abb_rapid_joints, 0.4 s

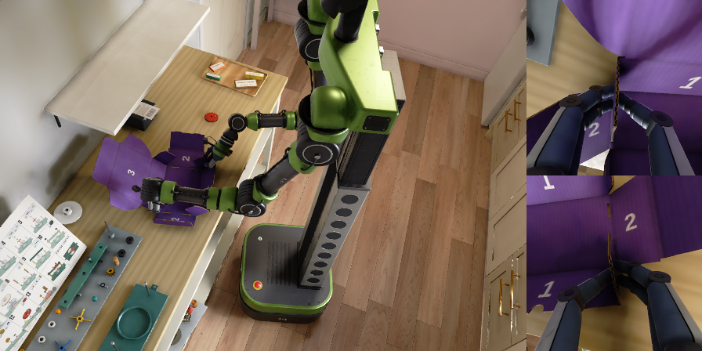R joints -9 -22 111 41 -59 76, 435 -117 914, 52 -1 -86, -2 -100 0, 0, tips 0 -5 143, 12 7 145, -12 9 145. L joints -4 19 72 40 -84 89, 605 117 914, 11 0 -99, -2 -100 0, 0, tips 0 8 144, 12 -6 146, -12 -5 145. Torso joints 771. Base. Camera 286 1043 2434, -5 -59 -80, -99 -4 9
T_ROB_R: MoveAbsJ [-8.6,-21.6,110.5,41.1,-59.4,75.9], vmax, fine, tool0;
T_ROB_R: g_MoveTo 0.0;
T_ROB_R: Set_thumb [0.0,-5.5,143.3];
T_ROB_R: Set_index [11.5,7.3,145.3];
T_ROB_R: Set_middle [-11.5,9.1,144.9];
T_ROB_L: MoveAbsJ [-3.8,19.1,71.6,39.9,-83.9,88.5], vmax, fine, tool0;
T_ROB_L: g_MoveTo 0.0;
T_ROB_L: Set_thumb [0.0,8.2,143.9];
T_ROB_L: Set_index [11.5,-5.7,145.9];
T_ROB_L: Set_middle [-11.5,-5.1,145.4];
Set_torso [771.0];
Set_base [0.0,0.0,0.0];

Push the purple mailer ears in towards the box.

T_ROB_R: MoveAbsJ [-5.6,-7.3,103.5,38.9,-82.9,92.5], vmax, fine, tool0;
T_ROB_R: Set_thumb [0.0,19.4,127.4];
T_ROB_R: Set_index [11.5,-15.5,133.1];
T_ROB_R: Set_middle [-11.5,-11.7,134.1];
T_ROB_L: MoveAbsJ [-4.6,4.7,86.8,41.7,-69.1,77.0], vmax, fine, tool0;
T_ROB_L: Set_thumb [0.0,-19.7,126.5];
T_ROB_L: Set_index [11.5,15.6,134.0];
T_ROB_L: Set_middle [-11.5,19.4,131.6];
